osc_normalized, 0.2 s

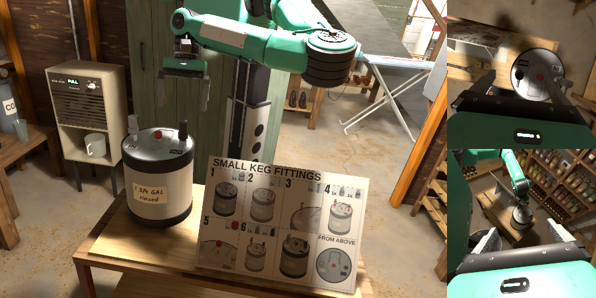R 320 -81 749, 24 71 -66, 93 3 37, 110. L 444 262 385, 24 23 -94, 67 -74 -1, 110. Base. Camera 882 891 687, -61 -62 -49, -75 66 8

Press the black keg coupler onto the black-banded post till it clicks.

[0.000, 0.000, 0.000, 0.000, 0.000, 0.000, -1.00, -0.010, 0.010, 0.023, -0.003, -0.013, -0.001, -0.99, 0.000, 0.000, 0.000]
